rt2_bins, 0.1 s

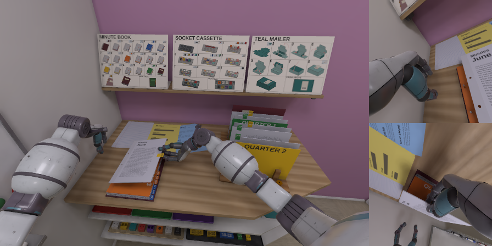R 755 -211 127, 53 85 -1, -6 3 -100, 0, tips 21 48 153, 33 65 153, 10 67 154. L 896 64 157, 6 -2 -100, -98 20 -6, 52, tips 21 -22 153, 30 -94 154, 6 -94 154. Base. Head -26 34. Camera 125 -39 735, 75 -36 -56, -44 -90 0

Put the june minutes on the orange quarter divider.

0 129 132 123 131 126 128 254 128 128 128 128 128 128 128 128 128 128 128 128 128 128 128 144 128 128 128 128 128 128 128 128 128 128 128 128 128 128
